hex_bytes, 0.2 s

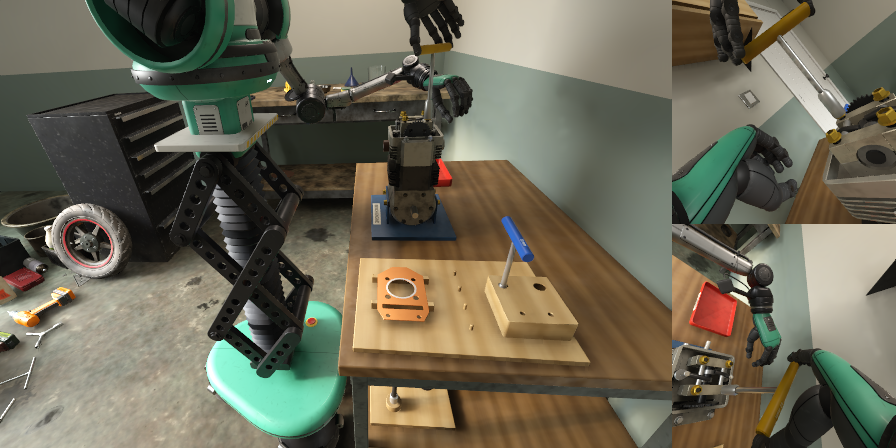R 209 37 796, 33 90 -28, 62 2 79, 96, tips 23 -8 120, 22 117 119, 4 121 123, -15 130 111, -34 115 94. L 302 201 879, 27 81 -52, -35 59 73, 16, tips 15 -31 124, 21 -62 125, 4 -62 125, -12 -63 122, -28 -65 109. Base. Camera 1242, -3 51 86, 100 6 0

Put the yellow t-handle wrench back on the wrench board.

7D97FD7CD800800800000800800800800800800800800800800800800800800800800800800800800800D4C800800800800800800800800800800800800800800800800800800
